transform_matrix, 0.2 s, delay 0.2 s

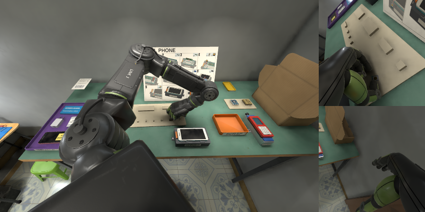R 421 -255 419, 0 0 -100, 100 0 0, 96, tips 15 -12 123, 21 106 124, 4 106 125, -13 107 122, -28 104 102. L 378 305 6, 0 2 -100, 76 -65 -2, 12, tips 18 -28 106, 17 -66 108, 6 -43 74, -10 -40 66, -22 -39 59. Base. Head 52 46. Camera 71 63 483, 43 55 -72, 79 -62 0
right matrix: 0.000 1.000 -0.002 0.421 1.000 0.000 0.002 -0.255 0.002 -0.002 -1.000 0.419; gripper: 0.096; thumb: 0.015 -0.012 0.123; index: 0.021 0.106 0.124; middle: 0.004 0.106 0.125; ring: -0.013 0.107 0.122; little: -0.028 0.104 0.102
left matrix: 0.652 0.758 -0.003 0.378 0.758 -0.652 0.020 0.305 0.013 -0.016 -1.000 0.006; gripper: 0.012; thumb: 0.018 -0.028 0.106; index: 0.017 -0.066 0.108; middle: 0.006 -0.043 0.074; ring: -0.010 -0.040 0.066; little: -0.022 -0.039 0.059
base: 0.000 0.000 0.000
head: 0.906 0.803

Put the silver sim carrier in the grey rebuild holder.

right matrix: 0.000 1.000 -0.003 0.421 1.000 0.000 0.003 -0.255 0.003 -0.003 -1.000 0.419
left matrix: 0.652 0.758 -0.004 0.382 0.758 -0.652 0.021 0.301 0.013 -0.016 -1.000 0.006; thumb: 0.017 -0.028 0.106; index: 0.017 -0.066 0.107
